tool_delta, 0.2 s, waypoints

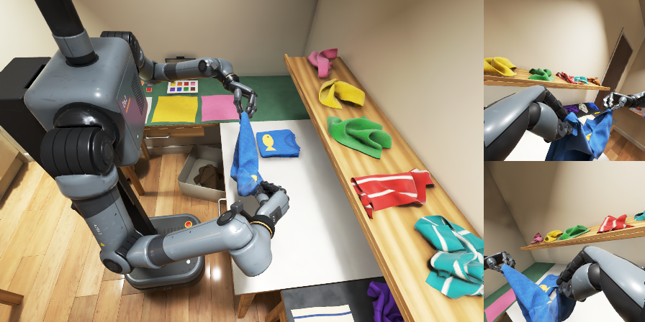R 89 553 366, -24 49 84, 93 -15 35, 0, tips 14 40 124, 24 50 125, 6 54 126, -13 48 121. L 37 536 657, -2 52 -85, -97 21 15, 0, tips 17 -37 124, 24 -51 125, 6 -51 126, -13 -48 121. Base. Camera 1721, 4 77 64, 100 -5 0

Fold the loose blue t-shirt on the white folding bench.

R479496503499501504500t509539479i498478489m500486493r500500500 L530490478498498504500t506460478i498523488m500515491r500500500 B500500500
